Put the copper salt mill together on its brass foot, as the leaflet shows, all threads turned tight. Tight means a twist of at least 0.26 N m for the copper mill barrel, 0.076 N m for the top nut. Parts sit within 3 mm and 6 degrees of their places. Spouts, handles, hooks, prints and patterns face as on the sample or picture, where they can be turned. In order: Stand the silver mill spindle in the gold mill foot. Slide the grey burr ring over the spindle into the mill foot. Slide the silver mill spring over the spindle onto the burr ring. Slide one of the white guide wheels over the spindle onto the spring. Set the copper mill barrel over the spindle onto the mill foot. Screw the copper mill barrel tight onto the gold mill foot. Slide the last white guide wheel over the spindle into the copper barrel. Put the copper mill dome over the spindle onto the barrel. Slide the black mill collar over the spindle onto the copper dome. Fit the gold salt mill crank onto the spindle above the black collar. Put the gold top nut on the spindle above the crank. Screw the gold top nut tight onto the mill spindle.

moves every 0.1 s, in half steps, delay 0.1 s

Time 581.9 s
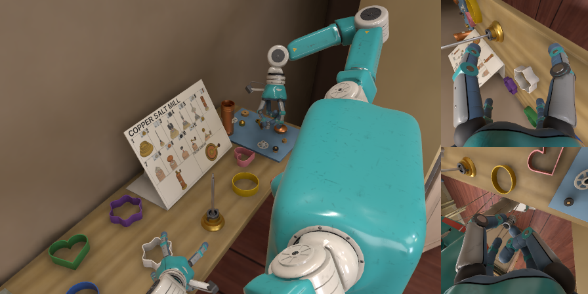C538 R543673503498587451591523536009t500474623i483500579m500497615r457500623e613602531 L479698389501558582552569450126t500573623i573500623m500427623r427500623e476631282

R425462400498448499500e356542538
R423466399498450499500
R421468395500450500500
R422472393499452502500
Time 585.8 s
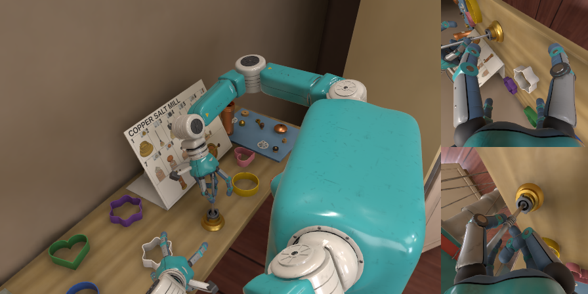C538 R500696442534589470529520594009t500474623i483500579m500497615r457500623e526633513 L479698389501558582552569450126t500573623i573500623m500427623r427500623e476631282

R500550500
R501528498
R503512500
R502504501
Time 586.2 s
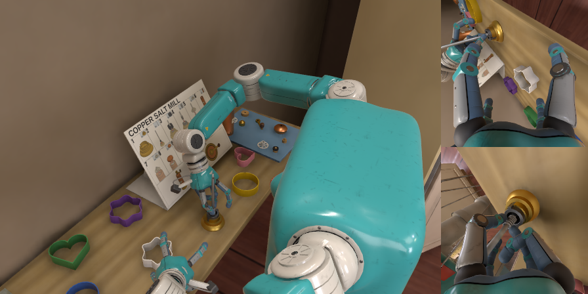C538 R500706442534589470529520594009t500474623i483500579m500497615r457500623e526639512 L479698389501558582552569450126t500573623i573500623m500427623r427500623e476631282

hold
hold
Rt500492500m500506505
Rt500486500m500508506
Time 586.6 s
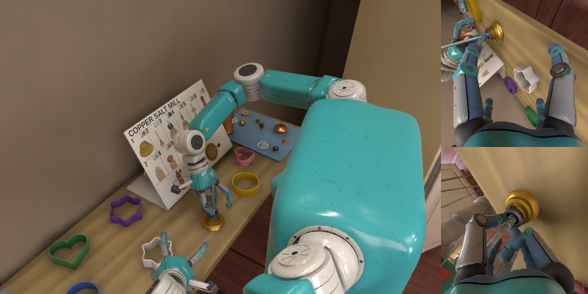C538 R500707443534589470529520594009t500474623i483500579m500497615r457500623e526640512 L479698389501558582552569450126t500573623i573500623m500427623r427500623e476631282

Rt500483499m500510507
Rt500492500m500506504
Rt500502500m500500501
Rt500506501m500497499
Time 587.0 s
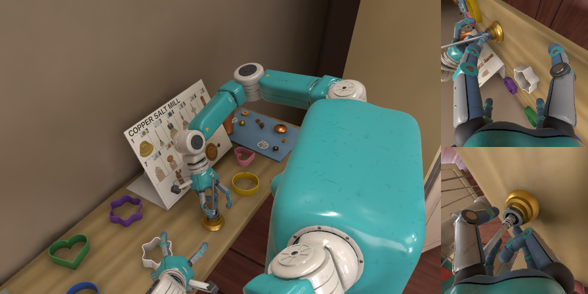C538 R500707443534589470529520594032t500459623i483500579m500504621r457500623e526640512 L479698389501558582552569450126t500573623i573500623m500427623r427500623e476631282

Rt500505500m500495497
Rt500503500m500497498
Rm500500499
Rm500501501
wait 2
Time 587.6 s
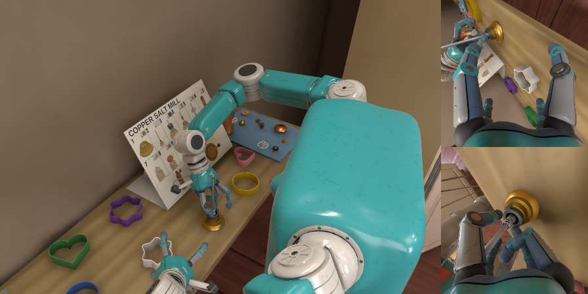C538 R500707443534589470529520594023t500466623i483500579m500502620r457500623e526640512 L479698389501558582552569450126t500573623i573500623m500427623r427500623e476631282

R501476498
R501450498
R501418498
R503392500
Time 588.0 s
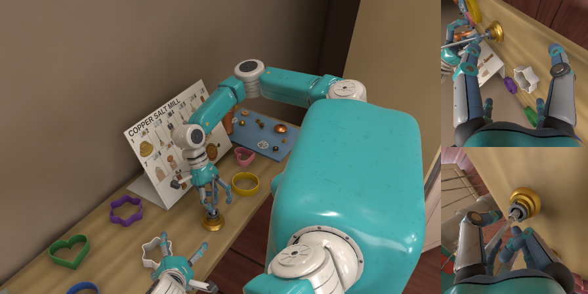C538 R500700442534589470529520594023t500466623i483500579m500502620r457500623e526637513 L479698389501558582552569450126t500573623i573500623m500427623r427500623e476631282

R503378500
R504378498
R503394500
R505418504500502500500
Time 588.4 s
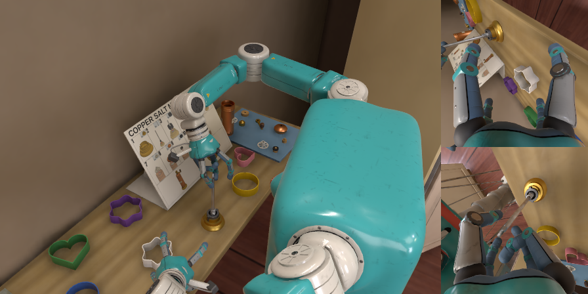C538 R500672442534589470529520594023t500466623i483500579m500502620r457500623e527621515 L479698389501558582552569450126t500573623i573500623m500427623r427500623e476631282

R514448525500506500500
R528470550498512499500
R544488579498522499500e580488566
R555500600498532499500e612490580
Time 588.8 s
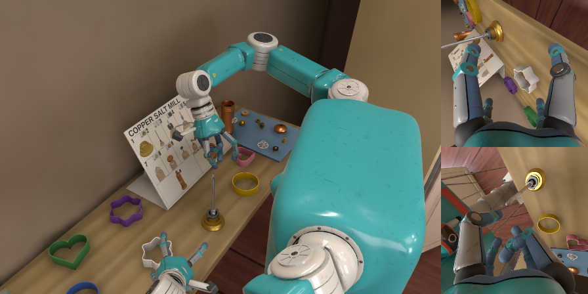C538 R503665450532589468535521591023t500466623i483500579m500502620r457500623e533618520 L479698389501558582552569450126t500573623i573500623m500427623r427500623e476631282

R561510609498538499500e633490576
R562516608498542499500
R562522608498548499500
R561522607498550499500
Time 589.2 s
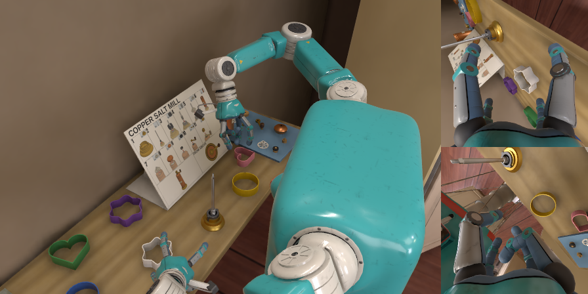C538 R517669476519588457565522573023t500466623i483500579m500502620r457500623e569615537 L479698389501558582552569450126t500573623i573500623m500427623r427500623e476631282

R562528608498550499500
R559532605500552500500
R559536603500554500500
R558540600497552500500
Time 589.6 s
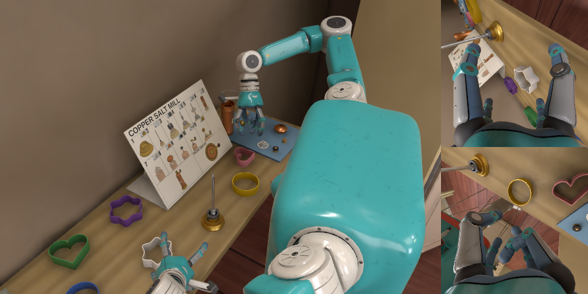C538 R528675496503588453586522547023t500466623i483500579m500502620r457500623e592611538 L479698389501558582552569450126t500573623i573500623m500427623r427500623e475631282

R555544600497550500500
R552550598500548500500
R550560594500544500500
R546568586499540502500
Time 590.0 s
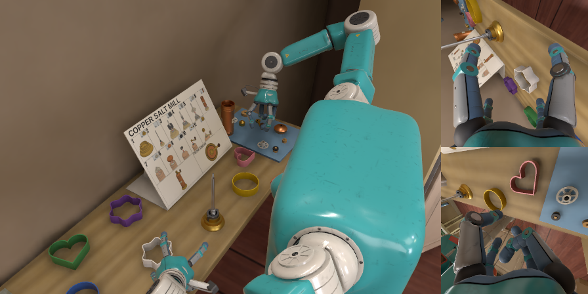C538 R541688520484587454597523508023t500466623i483500579m500502620r457500623e612605532 L479698389501558582552569450126t500573623i573500623m500427623r427500623e475631282

R538578570499534502500
R529584551500528500500
R516568529501516498500
R506546509502506501500
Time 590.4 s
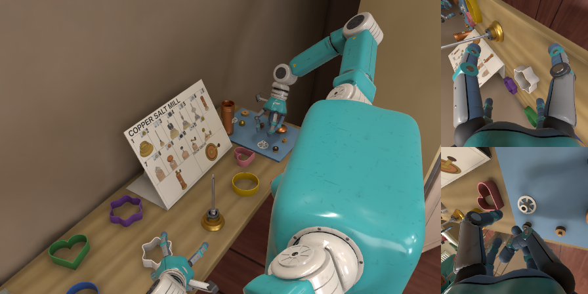C538 R547704532475587457597523488023t500466623i483500579m500502620r457500623e610608534 L479698389501558582552569450126t500573623i573500623m500427623r427500623e476631282

R501524498502502501500
R500510497
hold
hold
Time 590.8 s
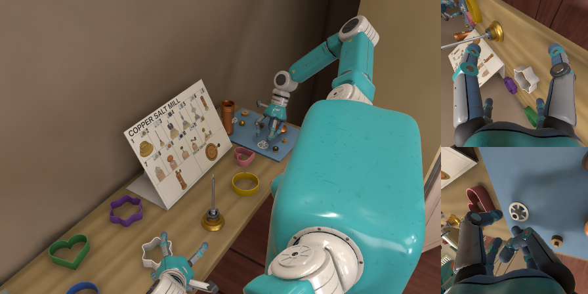C538 R547708532474587458596523488023t500466623i483500579m500502620r457500623e609610535 L479698389501558582552569450126t500573623i573500623m500427623r427500623e476631282

hold
R501512498
R501528498
R501532498
R501526498
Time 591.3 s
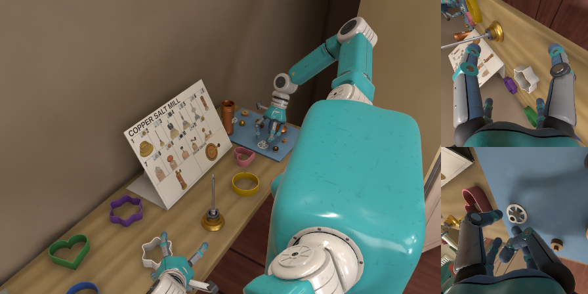C538 R548712532474587458596523488023t500466623i483500579m500502620r457500623e607613536 L479698389501558582552569450126t500573623i573500623m500427623r427500623e476631282

R501514498
hold
Rm500502501
Rm500504501
